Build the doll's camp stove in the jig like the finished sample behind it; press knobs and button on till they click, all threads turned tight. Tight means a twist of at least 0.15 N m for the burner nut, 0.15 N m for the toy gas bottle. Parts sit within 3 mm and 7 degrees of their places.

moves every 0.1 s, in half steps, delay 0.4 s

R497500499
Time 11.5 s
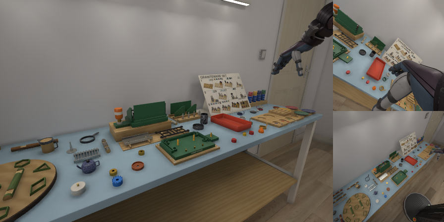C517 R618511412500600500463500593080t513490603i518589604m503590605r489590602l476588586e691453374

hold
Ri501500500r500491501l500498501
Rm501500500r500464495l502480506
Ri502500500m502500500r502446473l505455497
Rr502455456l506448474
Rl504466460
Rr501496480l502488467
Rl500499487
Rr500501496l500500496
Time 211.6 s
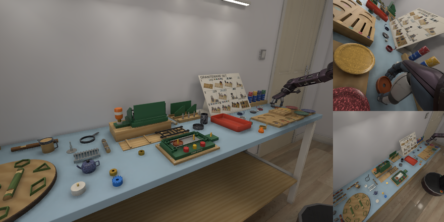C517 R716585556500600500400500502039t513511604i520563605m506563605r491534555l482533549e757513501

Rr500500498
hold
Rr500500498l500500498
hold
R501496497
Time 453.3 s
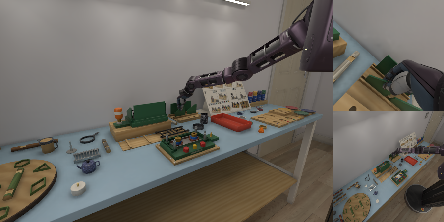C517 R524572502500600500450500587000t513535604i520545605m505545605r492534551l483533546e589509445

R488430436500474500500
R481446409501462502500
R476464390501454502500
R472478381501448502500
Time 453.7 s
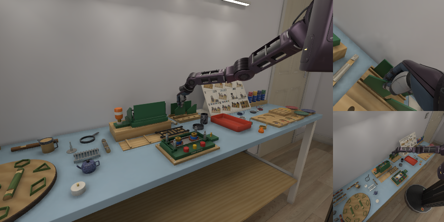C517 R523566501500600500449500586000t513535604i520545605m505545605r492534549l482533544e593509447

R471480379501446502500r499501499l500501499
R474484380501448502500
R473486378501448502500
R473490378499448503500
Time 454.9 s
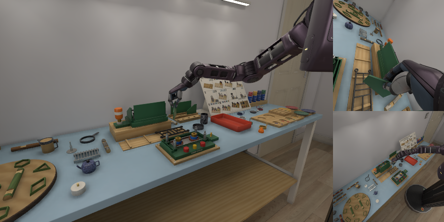C517 R510552443496600501401496515000t513535604i520545605m505545605r491535547l482535543e601512448

R474506384498452501500
R476514398498456501500
R481522416498464501500
R488528447499478503500
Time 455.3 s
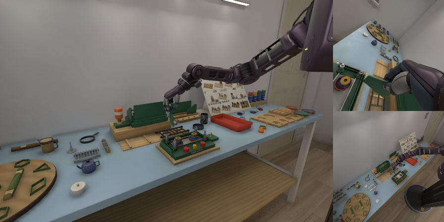C517 R505552420494600499402494481000t513535604i520545605m505545605r491535547l482535543e594514444

R496524473501490502500
R500514490500496500500
hold
R499500498
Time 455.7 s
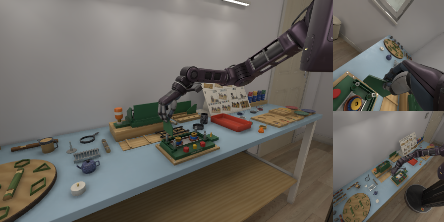C517 R501555401494600497412493454000t513535604i520545605m505545605r491535547l482535543e585515438

hold
hold
hold
hold
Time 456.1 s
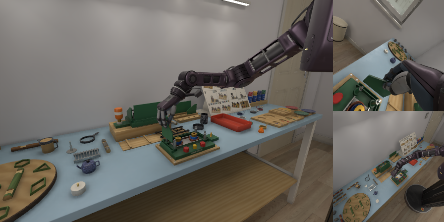C517 R500558398494600497414493449000t513535604i520545605m505545605r491535547l482535543e584516436

R502502496504502502500
R504508495508502504500
R503516493512502507500
R503520493514502507500
R504522492513502505500
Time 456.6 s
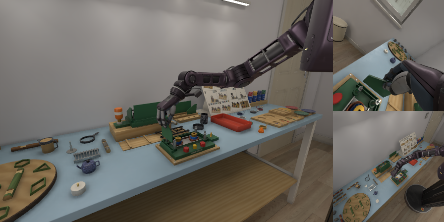C517 R500558398493600497414493450000t513535604i520545605m505545605r491535547l482535543e584516435

R504524492511502505500
R503520493508500504500
R503518493504500502500
R503512493
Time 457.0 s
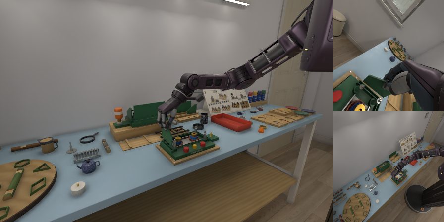C517 R500561398490599504413493450000t513535604i520545605m505545605r491535547l482535543e585517435

R503508493496500498500
R499506498492500496500
R498506504488500493500
R496510508487500492500
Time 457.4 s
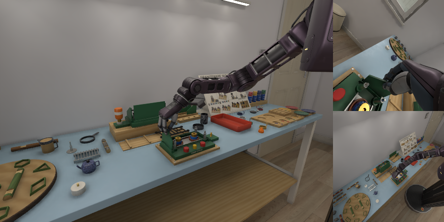C517 R501565397488599508413493450000t513535604i520545605m505545605r491535547l482535543e586520433

R494512509486500493500
R495512506488500493500
R496510505492500496500
R498506501496500498500
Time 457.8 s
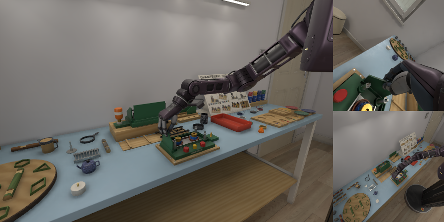C517 R501566397491600503413493451000t513535604i520545605m505545605r491535547l482535543e586520433

hold
hold
hold
hold
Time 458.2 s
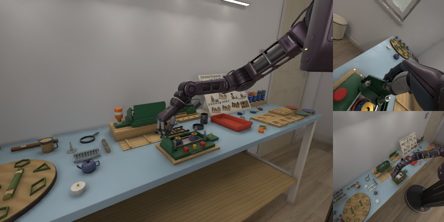C517 R500569398495600496413493451000t513535604i520545605m505545605r491535547l482535543e584519432

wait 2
Rt504524488i496486494m499488493
Rt501500500i500499500m500499500
Rt500498500i500502500m500502500
Rt500497500i501503500m500503500
Rm500503499
R501500497
Rt500499500m499500500
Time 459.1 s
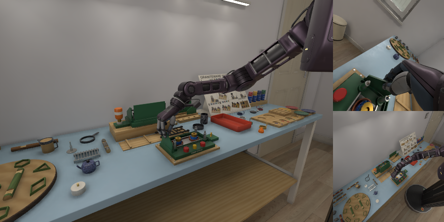C517 R500569398495600495413493451001t513532604i520546606m505546605r491535547l482535543e584519432

Rr500500501l500499503
Rt500493500i500506499m500506500r500499505
Rm500506500r500499504l500498505
hold
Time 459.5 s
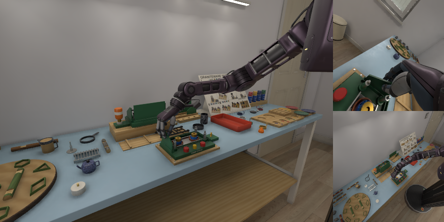C517 R500569398495600495413493451005t513531604i520548606m505549605r491535547l482535543e584519432

Rr500500502l500500502
R501492497t500494500i500506500m500506500l501500501
R501482497r500500502l501500501
R502464499l501500501
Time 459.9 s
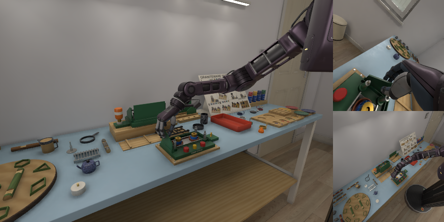C517 R500569398495600495413493451016t513525604i520554605m505554605r491534551l481533548e585519432

R501446502r500500502l500500501e499478523
R506444515500506500500t500505500i500499500m500498500r500500502l500500501e506476530
R515458536502516499500t502521494i499491498m500491497r501500500l500500499
R527480564501528497500t500503500i500497500m500496500r500500501l500500501
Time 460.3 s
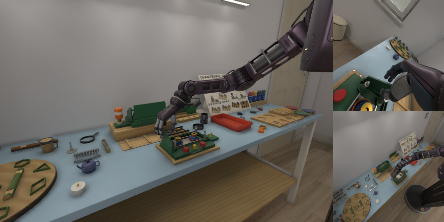C517 R500567398495600495413493451025t513520604i520559605m505559605r491534553l482533549e585519433

R539494589501536497500t501511497i499495499m500495498r500499500l501500500
R546502607499542498500t502520491i499489497m500489496r500500498l501500499
R548504613499544498500t500502500i500499500m500498500r500500501l501500500
R546504614501546497500t499487504i501504502m500505503r500500501l500500501
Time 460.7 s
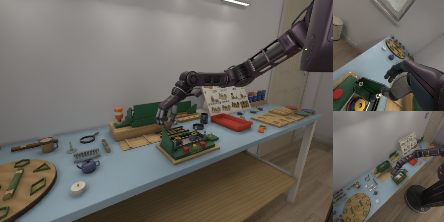C517 R502558404495600496409494459009t513532602i519554604m505554603r492534554l482533549e588515439

R545504612501546497500
R545504612501546497500t499488503m500505502
R548504613501546497500
R546502614501546497500
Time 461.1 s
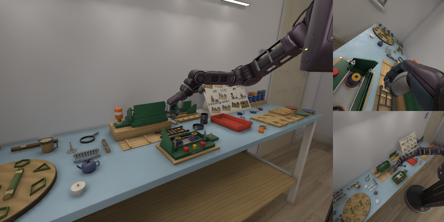C517 R511558425495600497401495486003t513535601i519552604m505551603r492534555l482533549e601515446

R547502611501544497500
R546502614501544497500
R547504611501544497500
R546502614502546499500
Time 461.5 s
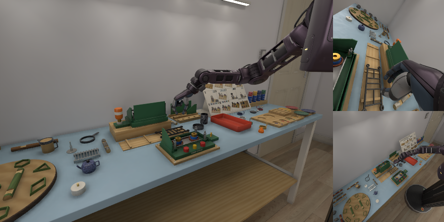C517 R518559444496600498401496512019t512523604i520555605m505556605r492534555l482533550e609514449

R545502612502546499500e518484512
R546502614502546496500
R545502612502544496500
R546502614501546497500
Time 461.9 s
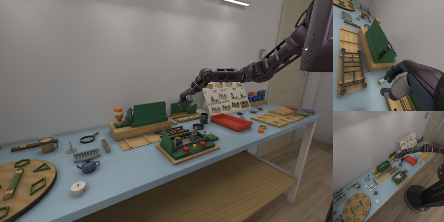C517 R527560466497600499408498540019t512523604i520555605m505556605r492534555l482533550e616512452

R546500614501546497500
R544504608501544497500
R541508600501540497500
R531512578502532499500
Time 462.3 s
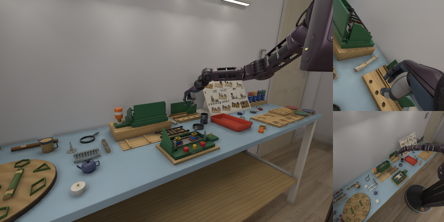C517 R535561488499600500424499565019t512523604i520555605m505556605r492534555l482533550e618509454

R520512547502520499500
R509510520502510499500
hold
hold
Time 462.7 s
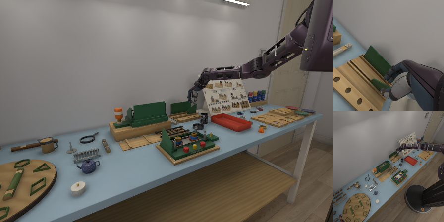C517 R544562510500600499447501585019t512523604i520555605m505556605r492534555l482533550e613507455

hold
hold
hold
hold
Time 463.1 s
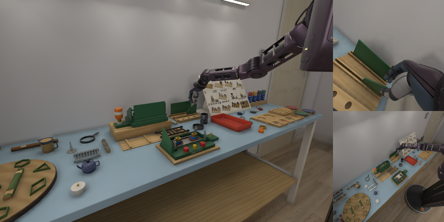C517 R545564513500600499450501587019t512523604i520555605m505556605r492534555l482533550e611507454

hold
R499504498
R496510501500498500500
R496520501
R498526501
R499532498
R501530497
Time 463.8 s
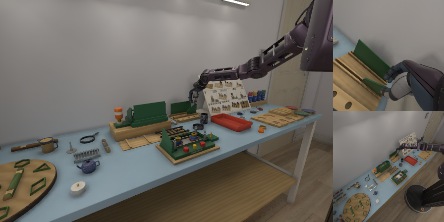C517 R545564513501600500450501587019t512523604i520555605m505556605r492534555l482533550e611507454

R501524497
R502516499
R499508498
R501502497
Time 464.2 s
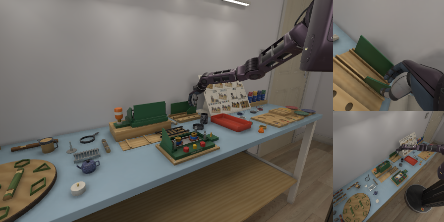C517 R545570513501600499450501586019t512523604i520555605m505556605r492534555l482533550e608508453

hold
Rt500505500i500494500m500495500
hold
Rt500505500i500494500m500495500
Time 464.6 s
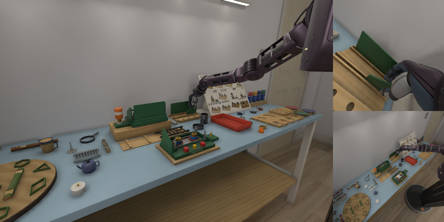C517 R544573513501600499450501586019t512523604i520555605m505556605r492534555l482533550e606509452

Rt500505500i500494500m500495500
Rt500504500i500494500m500495500
Rt500504500i500494500m500494500
Rt500505500i500495500m500494500
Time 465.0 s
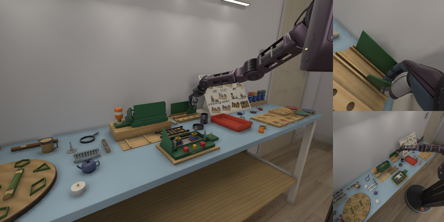C517 R545573513501600500450501586011t513527604i520551606m505552605r492534555l482533550e606509452

Rt501508498i499494498m500496498
Rt503526487i496486493m499489493r500500498l500500498
Rt507540472i494480488m498482487
Rt508544466i494478486m498481486r500500497l501500498
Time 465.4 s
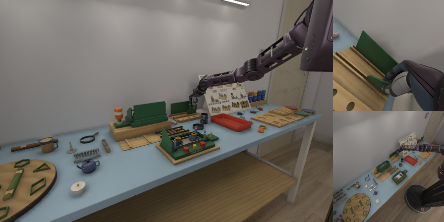C517 R545573513501600500450501586002t513531605i520545606m505546606r492534555l482533550e606509452

Rt508544466i493476485m499480486l501501498
Rt508542468i492474485m498479486r500500498
Rr500500498l500500498
Rr500500498l500500498
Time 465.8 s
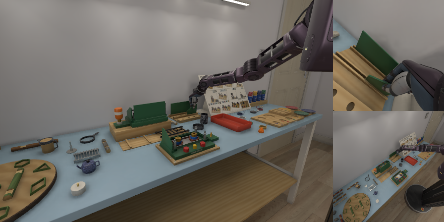C517 R545573513501600500450501586000t513533604i520543606m505543604r492534554l482533549e606509452

hold
Rr500500498l500500498
hold
R501494497
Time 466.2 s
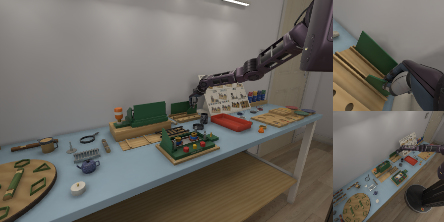C517 R545573513501600500450501586000t513534604i521543606m505544605r492534551l482533546e606509452

R501486497r500501498l500501499
R499472491501496502500
R499456477503490501500
R499444452503478501500e564488519
R499442423501464502500
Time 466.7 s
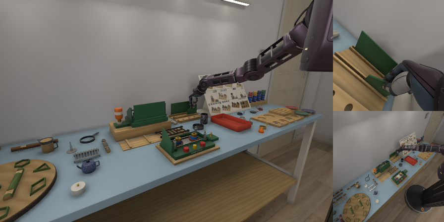C517 R545572513501600500450501586000t513534604i521543606m505544605r492533549l482533544e606509452

R496448399501452502500i491474484r500501499l500501499
R496456384501444502500
R494468378501440502500
R494480374498438501500
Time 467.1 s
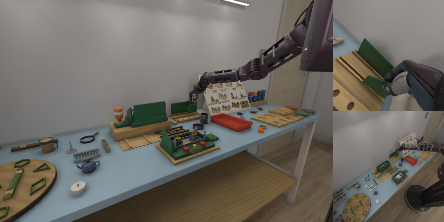C517 R544564508500600501442499582000t513534604i521543606m505544605r492534548l482534544e617507455

R494490374498438501500
R493494372498438504500
R494498374498438504500
R493496372498438504500
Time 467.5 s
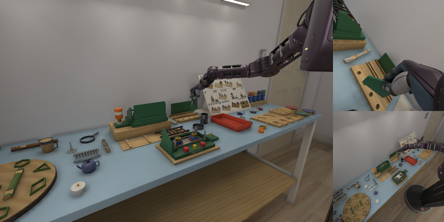C517 R544557490499600502420497560000t513534604i520543606m505544605r492535547l482535543e627506456

R494496374499438503500
R493496372499438503500
R493498372499438503500
R493498372499438503500
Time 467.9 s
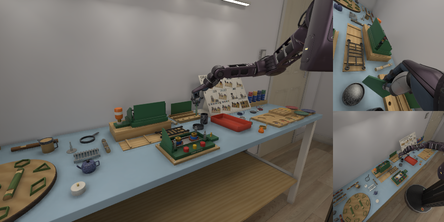C517 R542556467496600501403496525000t513534604i520543606m505544605r492535547l482535543e633505456

R493500379499442503500
R493504394499448503500
R495510421499460503500e473510496
R498516451498476501500
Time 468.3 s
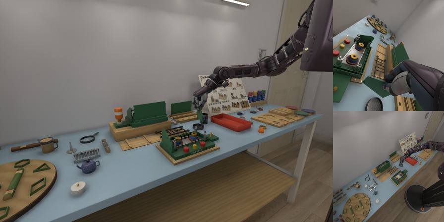C517 R542556444495600499401495486000t513534604i520543606m505544605r492535547l482535543e632505456

R499514477
hold
R499502498500500500500
hold
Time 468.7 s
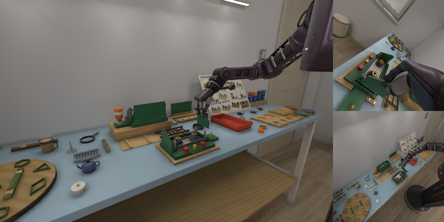C517 R541556424494600498412493454000t513534604i520543606m505544605r492535547l482535543e627508455

hold
hold
hold
hold
R502502496502502503500
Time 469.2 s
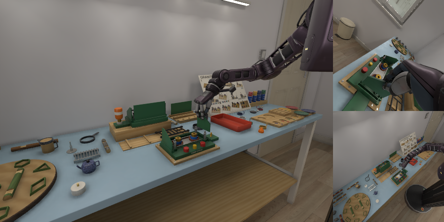C517 R540558421494600497414493450000t513534604i520543606m505544605r492535547l482535543e625509454

R504508495506502505500
R505514494511504509500
R504516492512506511500
R505518489511506509500
R503520491510504508500
R503522493
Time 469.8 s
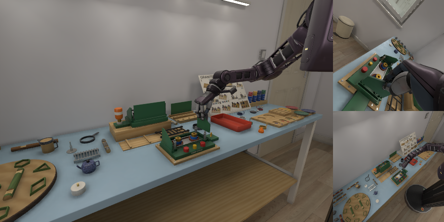C517 R541560421490600500413492451000t513534604i520543606m505544605r492535547l482535543e627510454

R503520493505500504500
R503514493501500502500
R503508493499500498500
R501506497492500496500
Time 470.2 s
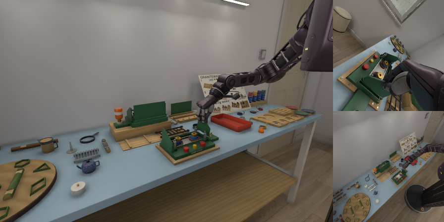C517 R541563420485599507413490453000t513534604i520543606m505544605r492535547l482535543e629513451

R497508502488500493500
R494512509486500493500
R494512509484500491500
R495512506488500493500
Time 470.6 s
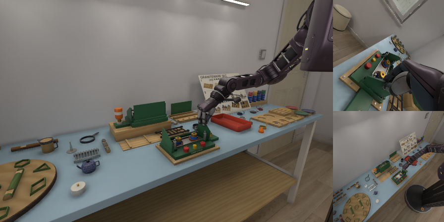C517 R542566419485599506412490453000t513534604i520543606m505544605r492535547l482535543e629514451

R495510503492500496500
hold
R498502501
hold
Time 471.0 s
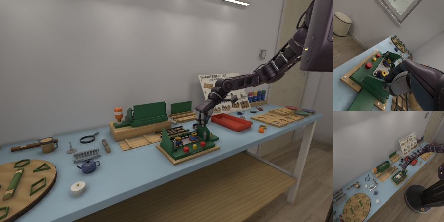C517 R541568421490599496412490454000t513534604i520543606m505544605r492535547l482535543e627513452

hold
hold
Ri491474483m498480486r499501500
hold
hold
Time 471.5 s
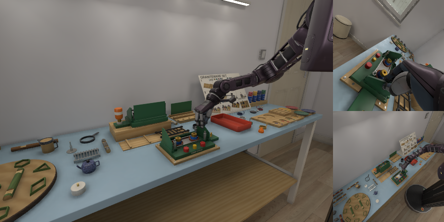C517 R541569421491599495412490454000t513534604i520543606m505544605r492535547l482535543e627513452

Rt503525488i495486493m499489494
Rt500499500i500499500m500499500r501499500
Rt500498500i500502500m500502500
Rt500497500i499504500m500504500
Ri500504500
Ri500506501
Ri501507501
Ri500507500
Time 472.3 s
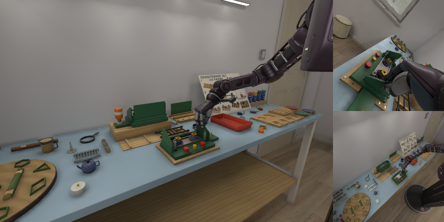C517 R541569421491599495412490454001t513531604i522544606m505545605r492535547l482535543e627513452

Rt500501500i500505499r500500501l500500501
Ri499502499l500499503
Rt500495500i500506499m500507500r499499505l501497504
Rt500494500l500499503
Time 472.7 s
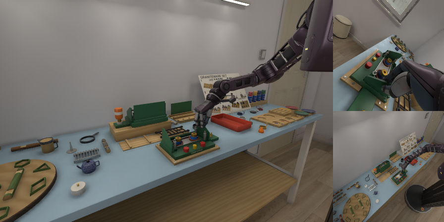C517 R541569421491599495412490454005t513529604i520546607m505548605r492535547l482535543e627513452

Rl501498503
hold
R501494497t500494500i500505500m500505500r500500502l501499502
R501484497m500505500l500500502
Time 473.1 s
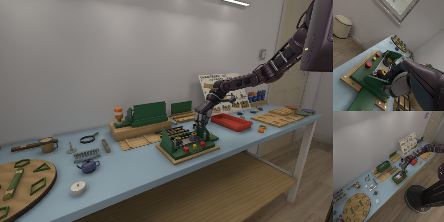C517 R541569421491599495412490454008t513529604i520551606m505549605r492535549l482534545e627513452

R500466500r500500502
R500446500r500500502
R500438510499506498500t500489500i500511500m500510500
R500444529501518497500t500478500i500522500m500522500
